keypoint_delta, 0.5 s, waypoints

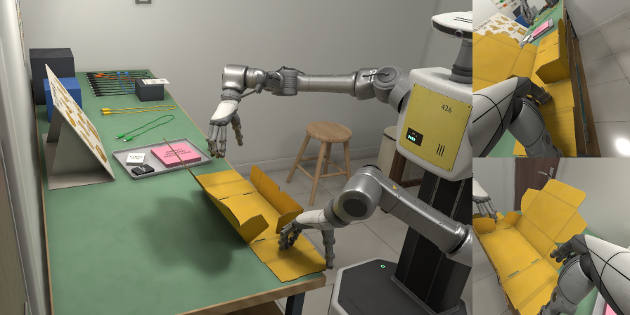R 27 592 1262, 24 95 -19, -58 -2 -82, 102, tips 9 -8 133, 25 111 135, 7 110 135, -11 111 131. L 231 688 886, 3 100 -3, 77 -4 -64, 104, tips 9 10 133, 25 -111 135, 6 -112 136, -12 -113 132. Base. Camera 1510, 3 44 90, 100 -7 0

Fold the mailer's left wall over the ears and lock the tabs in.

R439528498535477409498462456t500500500i500500500m500500500r500500500 L497507500505496499505502498t500500500i500498499m499495501r500500500 B500500500
